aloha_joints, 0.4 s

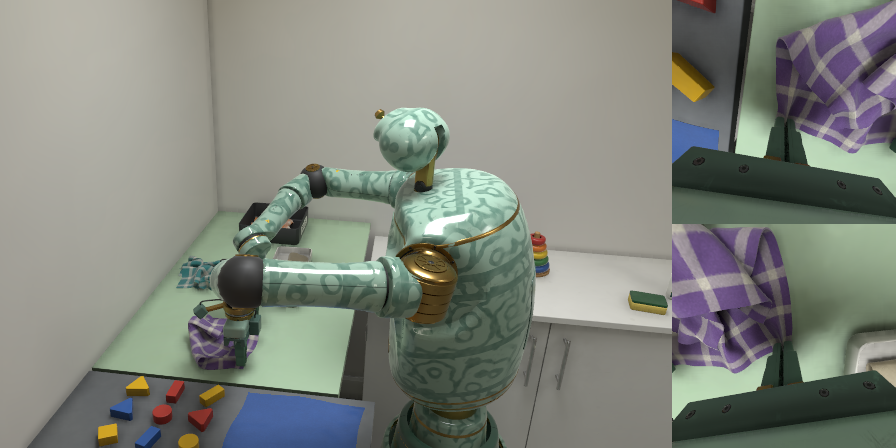R joints 100 21 -104 94 -120 89 38, 506 -66 18, 0 0 -100, 18 -98 0, 2. L joints 113 24 -121 103 -107 73 59, 488 105 19, 0 0 -100, 7 -100 0, 2. Torso joints 229. Base. Camera 128 1188 857, 13 -91 -40, -99 -15 3
[1.969, 0.415, -2.113, 1.791, -1.864, 1.267, 1.033, 0.02, 1.745, 0.361, -1.820, 1.639, -2.095, 1.556, 0.656, 0.02, 0.229, 0.000, 0.000, 0.000]

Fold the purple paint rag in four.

[2.077, 0.442, -2.073, 1.872, -1.806, 1.354, 0.985, 0.00, 1.835, 0.414, -1.779, 1.768, -2.064, 1.653, 0.758, 0.00, 0.230, 0.000, 0.000, 0.000]
